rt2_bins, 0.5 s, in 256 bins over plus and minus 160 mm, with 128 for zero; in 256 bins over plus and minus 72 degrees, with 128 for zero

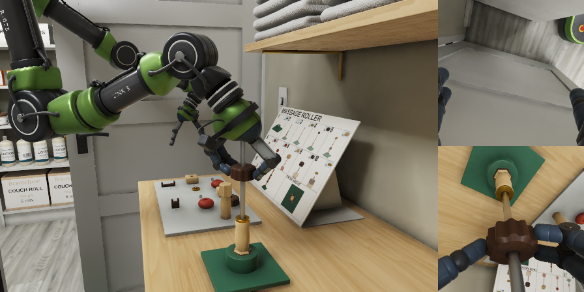R 443 -519 196, 28 21 -93, -42 91 8, 41, tips 0 -30 129, 12 29 130, -12 28 130. L 637 241 108, 0 0 -100, -100 0 0, 126, tips 0 75 145, 12 -74 147, -12 -74 147. Base. Camera 141 -995 378, 45 87 -22, 89 -46 -1

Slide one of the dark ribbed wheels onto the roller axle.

0 128 128 78 128 128 128 201 128 128 128 128 128 128 128 128 128 128 128 128 128 128 128 0 128 128 128 128 128 128 128 128 128 128 128 128
